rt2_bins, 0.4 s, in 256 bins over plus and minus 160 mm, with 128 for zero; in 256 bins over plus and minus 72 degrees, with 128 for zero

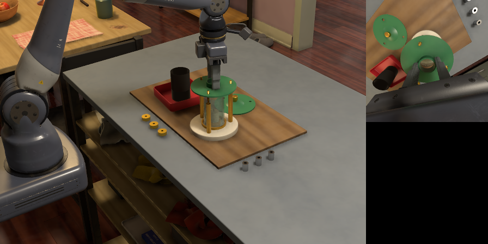R 535 -134 160, 0 0 -100, -37 -93 1, 39. Base. Camera -214 -1224 842, 44 73 -52, 85 -53 -4

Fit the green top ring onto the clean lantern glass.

0 128 129 121 128 128 128 187 128 128 128
